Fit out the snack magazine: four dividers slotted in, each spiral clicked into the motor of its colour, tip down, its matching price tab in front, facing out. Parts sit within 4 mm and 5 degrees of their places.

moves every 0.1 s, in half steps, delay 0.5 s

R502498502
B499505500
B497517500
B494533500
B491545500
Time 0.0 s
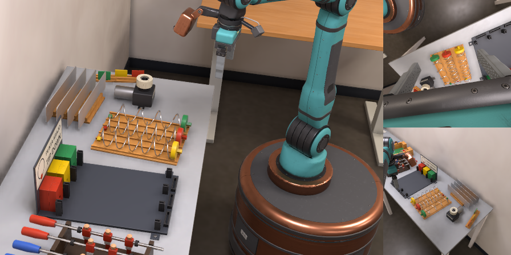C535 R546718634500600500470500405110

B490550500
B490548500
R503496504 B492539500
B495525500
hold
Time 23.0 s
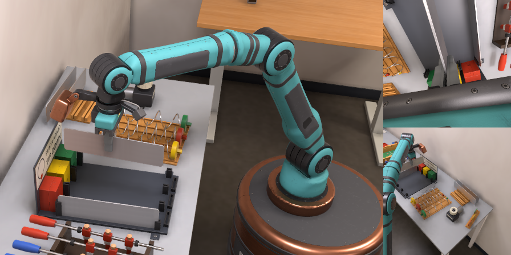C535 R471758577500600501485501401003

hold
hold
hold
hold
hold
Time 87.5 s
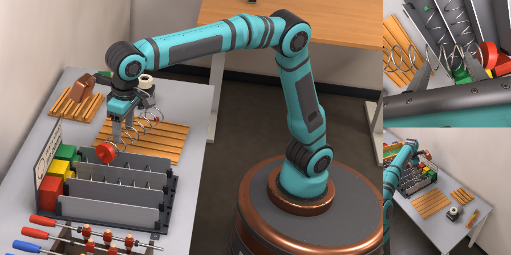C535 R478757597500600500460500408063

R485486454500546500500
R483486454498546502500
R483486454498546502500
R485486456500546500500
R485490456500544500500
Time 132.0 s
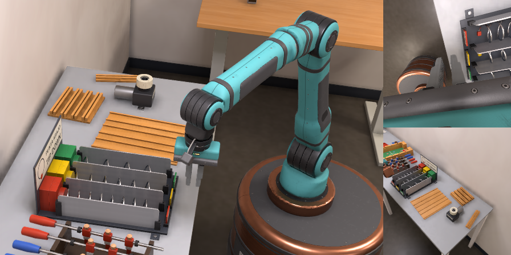C535 R528764559500600500401500511015

hold
hold
hold
hold
hold
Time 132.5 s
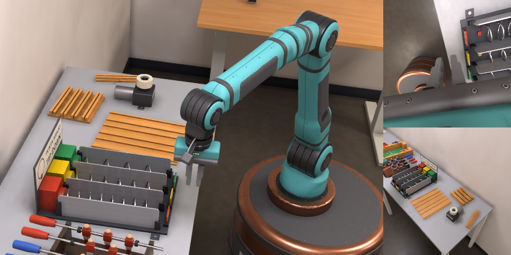C535 R528764559500600500401500511015

hold
hold
hold
hold
hold
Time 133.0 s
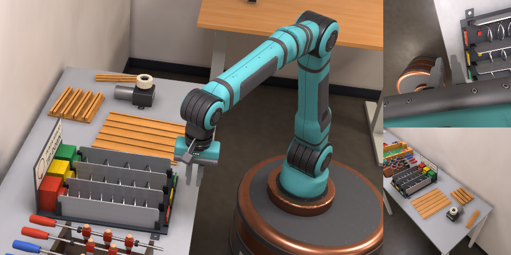C535 R528764559500600500401500511015

done
